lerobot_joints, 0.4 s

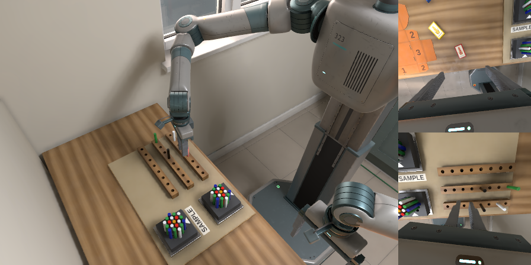R joints 68 50 -90 103 72 -77 66, 563 -302 138, -1 0 -100, -21 -98 0, 26. L joints 76 55 -83 117 -99 90 -119, 529 294 272, 0 0 -100, 0 -100 0, 128. Torso joints 946. Base. Camera 944 355 1049, -39 -56 -73, -82 58 -1
{"right_j1.pos": 67.8, "right_j2.pos": 50.3, "right_j3.pos": -90.1, "right_j4.pos": 102.5, "right_j5.pos": 72.4, "right_j6.pos": -76.7, "right_j7.pos": 66.4, "right_grip.pos": 20, "left_j1.pos": 76.1, "left_j2.pos": 55.3, "left_j3.pos": -82.8, "left_j4.pos": 116.9, "left_j5.pos": -99.0, "left_j6.pos": 89.6, "left_j7.pos": -118.9, "left_grip.pos": 100, "t1.pos": 945.6, "forward.pos": 0.0, "left.pos": 0.0, "turn_left.pos": 0.0}

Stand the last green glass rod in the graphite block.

{"right_j1.pos": 68.3, "right_j2.pos": 57.6, "right_j3.pos": -89.6, "right_j4.pos": 93.5, "right_j5.pos": 77.0, "right_j6.pos": -73.3, "right_j7.pos": 49.8, "right_grip.pos": 20, "left_j1.pos": 76.1, "left_j2.pos": 55.3, "left_j3.pos": -82.8, "left_j4.pos": 116.9, "left_j5.pos": -99.0, "left_j6.pos": 89.6, "left_j7.pos": -118.9, "left_grip.pos": 100, "t1.pos": 945.2, "forward.pos": -0.1, "left.pos": 0.0, "turn_left.pos": 0.0}
